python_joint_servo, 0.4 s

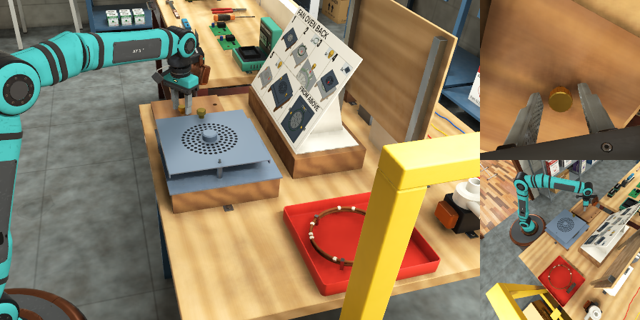R joints -11 17 86 0 77 0, 814 140 890, 0 0 -100, -18 98 0, 43. Camera 26 -944 1649, 57 58 -59, 73 -68 3
arm.servo_j([-0.184, 0.299, 1.495, -0.001, 1.347, 0.001])
arm.gripper.move(0.043)

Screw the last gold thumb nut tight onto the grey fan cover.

arm.gripper.move(0.003)
